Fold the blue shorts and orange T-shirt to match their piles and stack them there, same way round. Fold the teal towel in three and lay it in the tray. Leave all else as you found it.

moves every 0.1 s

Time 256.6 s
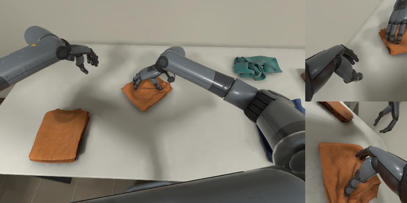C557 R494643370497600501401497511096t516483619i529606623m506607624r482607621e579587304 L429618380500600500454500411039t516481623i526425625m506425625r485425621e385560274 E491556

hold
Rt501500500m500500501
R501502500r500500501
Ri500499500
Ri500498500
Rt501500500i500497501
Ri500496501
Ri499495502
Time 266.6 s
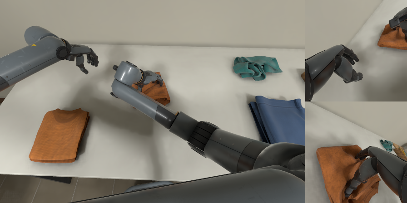C557 R494643370502600502573497569096t516482618i528597626m506607624r482607621e540607289 L429618380500600500454500411039t516481623i526425625m506425625r485425621e385560274 E491556

Rm500501500
Ri500498501
R500502500499501500500i500497501r500501500
Ri500497501m500502501
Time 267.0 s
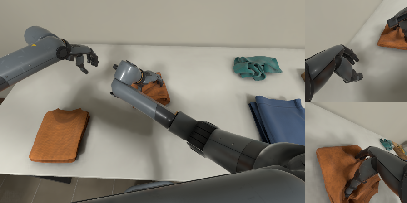C557 R494643370502600502574497567096t516482618i528597626m506607624r482607621e539607290 L429618380500600500454500411039t516481623i526425625m506425625r485425621e385560274 E491556

Ri500498500
Ri500499500r500499500
Rm500501500
hold
Ri500499500
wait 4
Ri500498500
Rm500501499
Ri500497501
hold
hold
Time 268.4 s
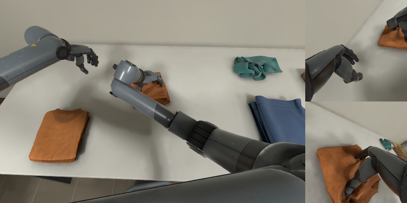C557 R494643370502600502574497567096t516482618i528597626m506607624r482607621e539607290 L429618380500600500454500411039t516481623i526425625m506425625r485425621e385560274 E491556

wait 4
Rm500501500
hold
Rm500500501
Ri500498500
hold
Ri500499500m500501500
Ri500498501
hold
hold
Ri500498500
Ri500499500
hold
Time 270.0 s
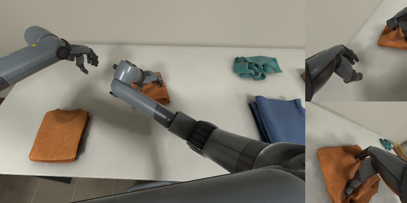C557 R494643370502600502574497567096t516482618i528597626m506607625r482607621e539607290 L429618380500600500454500411039t516481623i526425625m506425625r485425621e385560274 E491556

Ri500499500
Ri500499500
Ri500500499
Ri500499500
Ri500498501
Ri500498501
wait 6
Rm500500499
hold
hold
Rm500501500
hold
Ri500499500
Rm500500501
hold
hold
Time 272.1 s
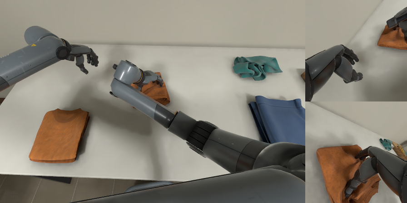C557 R494643370502600502574497567096t516482618i528597625m506607625r482607621e539607290 L429618380500600500454500411039t516481623i526425625m506425625r485425621e385560274 E491556

hold
Ri500498500
hold
Ri500497501m500501500
Ri500495502
hold
Ri500497500
R501501499i500499500
